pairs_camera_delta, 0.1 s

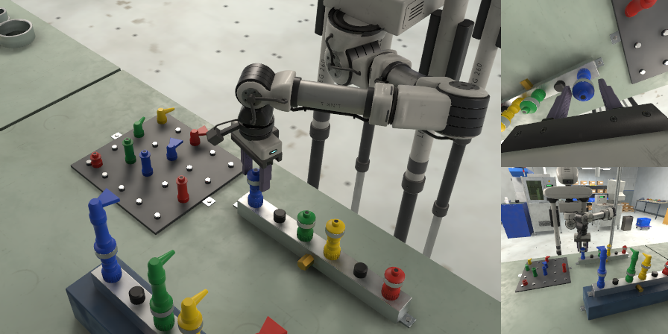R 11 20 1249, 1 74 67, -57 -55 61, 51. Base. Camera 966, 0 -74 -67

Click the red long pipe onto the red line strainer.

position x=-1 y=-20 z=-18 rotation rx=+0.0 ry=+0.0 rz=-0.1
